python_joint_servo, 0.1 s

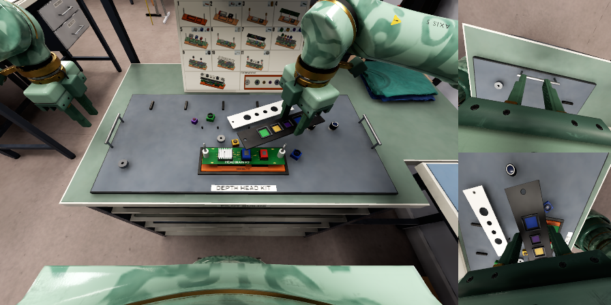R joints 100 39 -84 113 -129 118 100, 463 -153 128, 0 -1 -100, -92 -39 0, 51. L joints 90 65 -74 101 127 -120 -14, 497 371 109, -1 1 -100, 100 0 -1, 33. Torso joints 253. Base. Head 0 58. Camera 171 0 453, 53 0 -85, 0 -100 0
right.servo_j([1.747, 0.688, -1.460, 1.964, -2.251, 2.057, 1.753])
right.gripper.move(0.051)
left.servo_j([1.564, 1.129, -1.286, 1.767, 2.211, -2.092, -0.238])
left.gripper.move(0.033)
torso.move(0.253)
base.move(0.000, 0.000, 0.000)
head.move(0.000, 1.013)

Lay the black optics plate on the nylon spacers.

right.servo_j([1.703, 0.573, -1.412, 1.998, -2.294, 2.108, 2.066])
right.gripper.move(0.041)
left.servo_j([1.563, 1.130, -1.286, 1.767, 2.210, -2.090, -0.239])
head.move(-0.002, 1.010)
